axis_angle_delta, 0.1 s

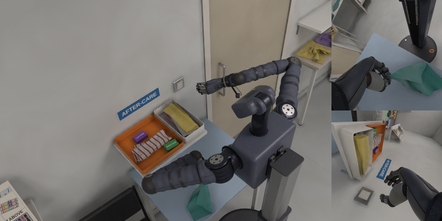R 536 -120 562, 91 3 -40, -4 100 0, 35, tips 15 22 124, 21 72 125, 4 72 125, -13 73 122, -27 74 110. L 279 144 195, 18 27 -95, 31 90 31, 2, tips 16 -42 122, 21 -58 124, 4 -60 125, -13 -56 122, -28 -58 109. Base. Camera -460 776 1763, 60 -37 -71, -63 -77 -13

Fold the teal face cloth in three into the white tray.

right position: 0.0 0.0 0.0; gripper: 3.5; thumb: 0.0 0.0 0.0; index: 0.0 0.0 0.0; middle: 0.0 0.0 0.0; ring: 0.0 0.0 0.0; little: 0.0 0.0 0.0
left position: 1.0 -2.0 2.1; rotation: -0.04 0.27 0.96 2.6; gripper: 0.0; thumb: 0.0 -0.2 -0.1; index: 0.0 0.2 -0.1; middle: 0.0 0.1 0.0; ring: 0.0 0.0 0.0; little: 0.0 0.0 0.0
base: 0.0 0.0 0.0
